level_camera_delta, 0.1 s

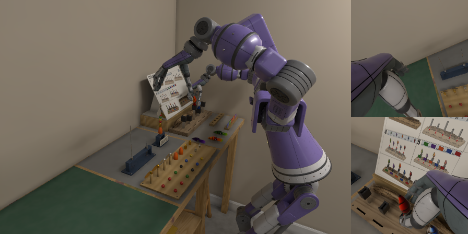R 144 538 1621, 0 89 -45, -95 14 27, 36, tips 15 22 125, 24 72 126, 7 72 125, -10 40 66. L 2 248 862, 0 100 0, 98 0 -22, 96, tips 15 12 123, 21 -106 124, 4 -106 125, -13 -107 122. Base. Camera 711, 1 38 92, 100 -3 0

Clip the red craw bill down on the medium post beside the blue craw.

R499499496529507495499t500500500i500500500m500499501r500500500 L500500500 B500500500
